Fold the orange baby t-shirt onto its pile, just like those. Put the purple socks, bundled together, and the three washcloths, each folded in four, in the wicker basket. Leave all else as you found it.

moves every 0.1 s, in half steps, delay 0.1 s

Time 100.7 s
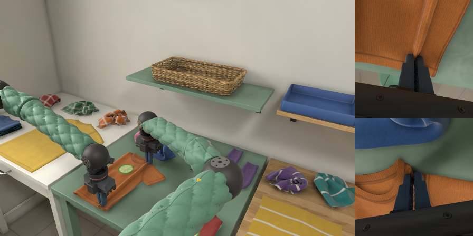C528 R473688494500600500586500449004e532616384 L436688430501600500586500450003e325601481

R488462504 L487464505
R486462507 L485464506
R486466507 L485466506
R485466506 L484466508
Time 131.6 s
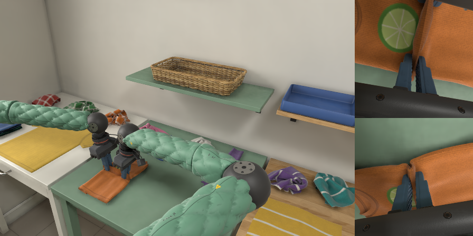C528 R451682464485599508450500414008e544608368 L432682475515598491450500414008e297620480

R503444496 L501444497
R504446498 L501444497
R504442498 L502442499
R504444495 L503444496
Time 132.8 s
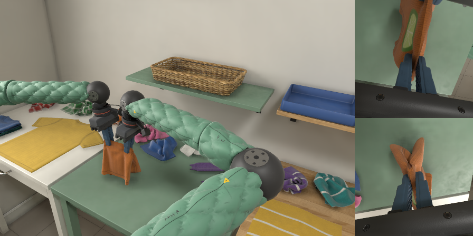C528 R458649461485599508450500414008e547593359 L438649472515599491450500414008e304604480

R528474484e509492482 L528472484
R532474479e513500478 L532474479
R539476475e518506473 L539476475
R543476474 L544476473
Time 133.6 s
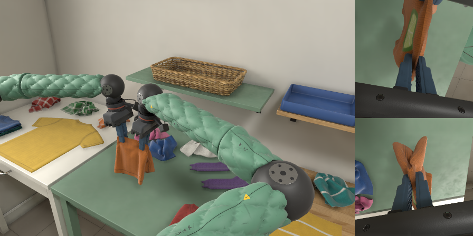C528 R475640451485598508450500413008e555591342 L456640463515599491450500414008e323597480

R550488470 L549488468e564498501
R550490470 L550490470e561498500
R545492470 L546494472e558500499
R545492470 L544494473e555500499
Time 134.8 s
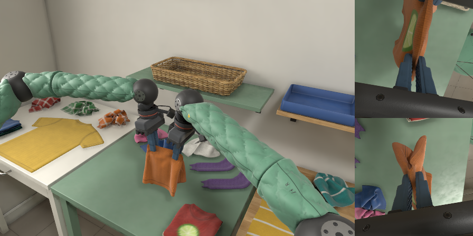C528 R506638433485598508450500414008e566597314 L487638444514599491450500414008e356592477

R543496474 L543496474
R544496473 L544496471
R542496472 L542496472
R544496471e507510470 L542496472
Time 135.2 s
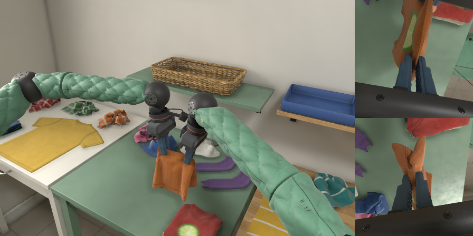C528 R516638428485598508450499414008e567600306 L496638439514599491450500414008e366591474

R544496473e505506470 L544498473
R543496474e506512472 L543498474
R543498474 L543498474
R544500473 L542498472e557504480
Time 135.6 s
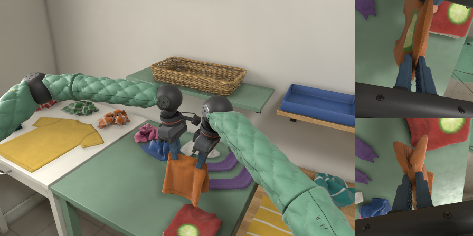C528 R526638422485598508450500413008e569601297 L506638433514599491450500414008e376591471

R544500471 L544502471e556504478
R540500473 L542502472
R537500476 L537500476
R532502479 L532500479
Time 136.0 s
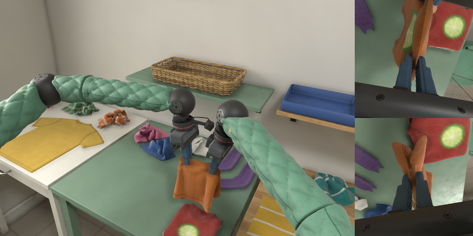C528 R536638416485598508450500414008e570604290 L516639428514599491450500414008e386590467

R523500484 L523500484
R516498487 L515500490
L506498495
R499496498
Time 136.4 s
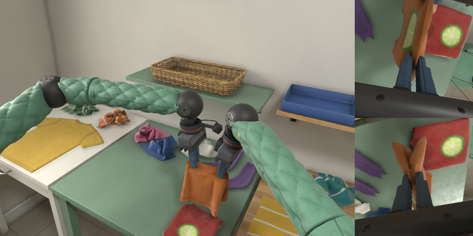C528 R540639414485598508450499413008e570606287 L520639425514599491450500414008e390591465

hold
hold
hold
hold
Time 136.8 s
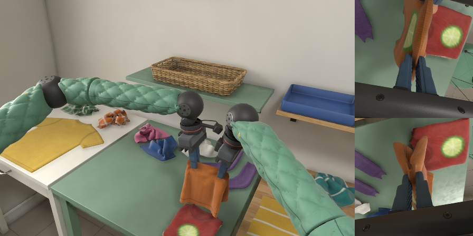C528 R540639414485599508450499414008e570605287 L520639425515599491450500414008e390591465

R496496500
L496496500
hold
R496496500
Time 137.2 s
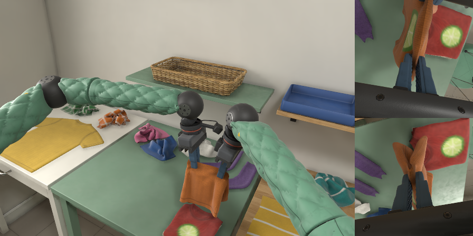C528 R540639414485599508450499414008e570605287 L520639425515599491450500414008e390591465

hold
hold
hold
hold
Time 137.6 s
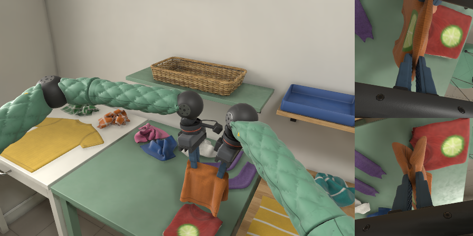C528 R539639414485598508450499414008e570605287 L520639425515599491450500414008e390591465

hold
hold
hold
hold
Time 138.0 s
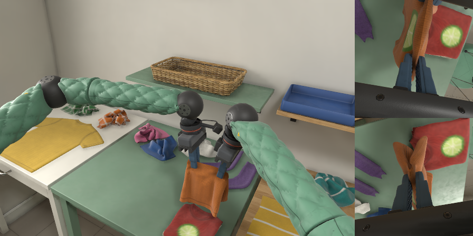C528 R539639414485598508450499414008e570605287 L520639425515599491450500414008e390591465

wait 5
R501498506502500499500 L501500506502500499500
R505502511504500498500 L505504513504500498500
R508508516505502497500 L507508519504500495500
R510512520509502495500 L508510520506498495500e510508497
R509514518511502495500e501506506 L507514519510498493500
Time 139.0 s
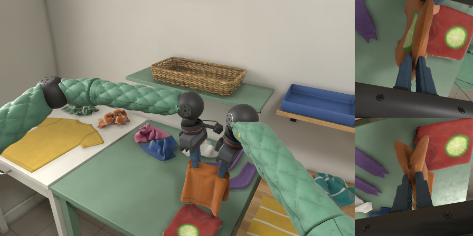C528 R541640416486598511449502414008e570606288 L521640428516598493450502414008e390592465

R505514511511500495500 L504514512512500492500
R499514503512500494500 L498514501512500494500
R493516495513502491500 L494516492512498494500
R489516483513502491500 L489516483512498492500
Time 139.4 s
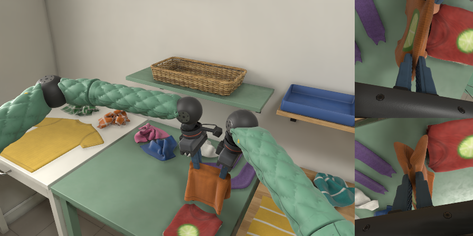C528 R542645419491598520449512415008e570608284 L523645430521598502451513414008e389590465

R484514477512502494500 L486514480512498492500
R484512477511500495500 L484512477511500495500
R486510478509500495500 L484512477509500495500
R485510479507502496500 L485510479507500496500
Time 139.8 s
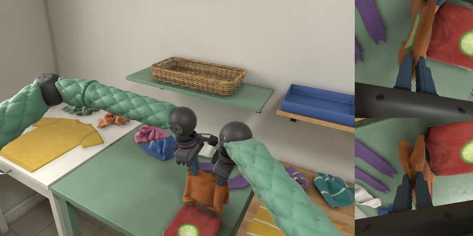C528 R540648415495596527449521417008e570610278 L521648427525596510452521415008e388589466

R484510477507502496500 L485510479507498496500e504494495
R483508475507500496500 L484508477506498495500
R485508474505500497500 L483508475504500495500
R483508475504500495500 L483508475505500497500
